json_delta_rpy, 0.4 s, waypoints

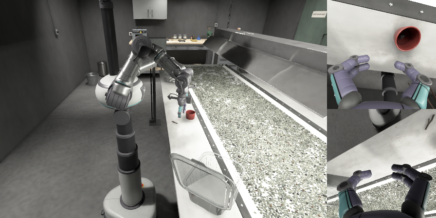R 304 -168 1065, 0 0 -100, 36 93 0, 30, tips 0 -21 84, 8 20 85, -8 20 85. L 374 128 1006, 0 0 -100, 9 -100 0, 38, tips 0 26 84, 8 -23 85, -8 -23 85. Camera 172 -917 1492, 6 88 -46, 100 -6 1

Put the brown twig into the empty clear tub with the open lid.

{"right": {"position": {"x": -0.2, "y": 76.3, "z": -44.3}, "rotation": {"roll": -0.1, "pitch": 0.1, "yaw": -9.7}, "grip": 0.29, "thumb": {"thumb_x": 0.0, "thumb_y": 2.9, "thumb_z": 0.4}, "index": {"index_x": 0.0, "index_y": -3.9, "index_z": 0.6}, "middle": {"middle_x": 0.0, "middle_y": -3.9, "middle_z": 0.6}}, "left": {"position": {"x": -36.3, "y": 67.2, "z": 25.7}, "rotation": {"roll": 0.1, "pitch": 0.1, "yaw": 0.0}, "grip": 0.66, "thumb": {"thumb_x": 0.0, "thumb_y": 8.7, "thumb_z": 3.2}, "index": {"index_x": 0.0, "index_y": -10.0, "index_z": 3.0}, "middle": {"middle_x": 0.0, "middle_y": -8.4, "middle_z": 3.0}}}
